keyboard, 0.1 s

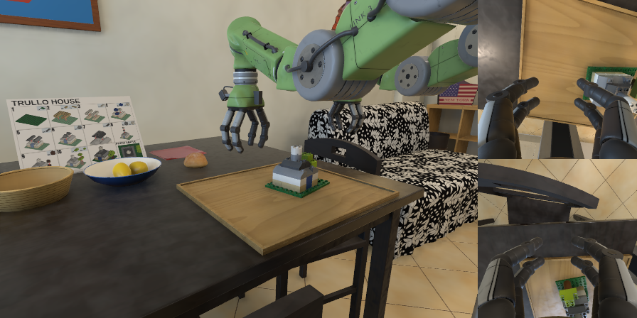R 387 152 1000, 0 100 0, 54 0 -84, 45, tips 18 -30 146, 18 30 147, -18 30 146, -18 -30 147. L 17 145 692, 0 100 1, 71 -1 71, 60, tips 19 38 147, 18 -38 147, -18 -38 146, -18 37 146. Base. Camera 303, 0 26 97, 100 1 0

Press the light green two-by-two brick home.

R> x1
